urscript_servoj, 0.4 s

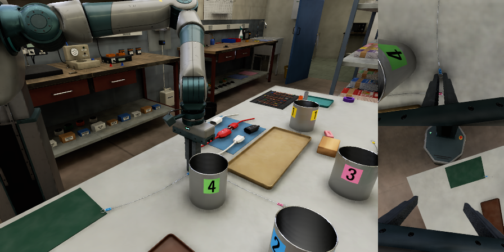R joints 105 13 -83 100 -74 97 -91, 521 27 1153, 0 0 -100, 0 100 0, 128. L joints 21 99 -56 116 -98 54 -43, 338 596 832, 0 0 -100, -91 -42 0, 11. Torso joints 731. Base. Camera 893 352 1269, -83 35 -43, 39 92 -1
servoj([1.8350, 0.2332, -1.4508, 1.7470, -1.2847, 1.6988, -1.5941]) # right
rq_move(0) # right
servoj([0.3579, 1.7347, -0.9824, 2.0206, -1.7111, 0.9435, -0.7440]) # left
rq_move(232) # left
set_torso([0.731])
set_base([0.000, 0.000, 0.0000])

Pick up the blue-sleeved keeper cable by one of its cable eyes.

servoj([1.8350, 0.2339, -1.4507, 1.7480, -1.2846, 1.6987, -1.5938]) # right
servoj([0.3776, 1.7772, -0.9532, 2.0598, -1.6788, 0.9774, -0.7408]) # left
rq_move(234) # left
